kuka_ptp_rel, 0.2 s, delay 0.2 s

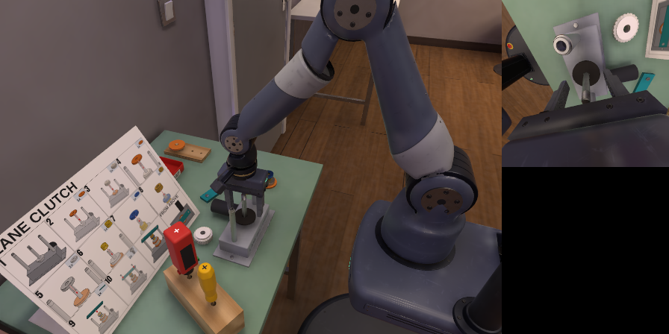R joints -6 38 101 0 42 -88, 452 38 897, -1 0 -100, 100 7 -1, 68. Torso joints 532. Base. Camera 181 584 1533, 32 -70 -64, -92 -40 -3

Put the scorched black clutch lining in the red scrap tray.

PTP_REL {A1 -0.05, A2 0.38, A3 -0.07, A4 0.00, A5 -0.31, A6 0.05}
